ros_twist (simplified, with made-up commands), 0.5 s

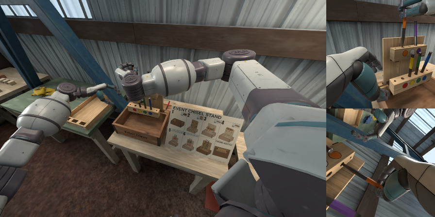R 742 -224 468, 69 -72 2, 72 69 -2, 8, tips 22 43 153, 30 72 154, 6 71 154. L 810 -77 259, -30 -56 -77, -53 77 -36, 69, tips 21 -13 153, 30 -102 154, 6 -103 154. Base. Head -32 44. Camera 121 -44 735, 61 -38 -69, -53 -85 0

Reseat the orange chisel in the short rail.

right_twist: {linear: {x: 0.000, y: 0.000, z: -0.045}, angular: {x: 0.00, y: 0.00, z: 0.00}}
right_gripper: {position: 0.000}
right_thumb: {thumb_x: 0.000, thumb_y: 0.000, thumb_z: 0.000}
right_index: {index_x: 0.000, index_y: 0.000, index_z: 0.000}
right_middle: {middle_x: 0.000, middle_y: 0.000, middle_z: 0.000}
left_twist: {linear: {x: 0.000, y: 0.000, z: 0.000}, angular: {x: 0.00, y: 0.00, z: 0.00}}
left_gripper: {position: 0.069}
left_thumb: {thumb_x: 0.000, thumb_y: 0.000, thumb_z: 0.000}
left_index: {index_x: 0.000, index_y: 0.000, index_z: 0.000}
left_middle: {middle_x: 0.000, middle_y: 0.000, middle_z: 0.000}
cmd_vel: {linear: {x: 0.000, y: 0.000}, angular: {z: 0.000}}
head: {pan: 0.00, tilt: 0.00}
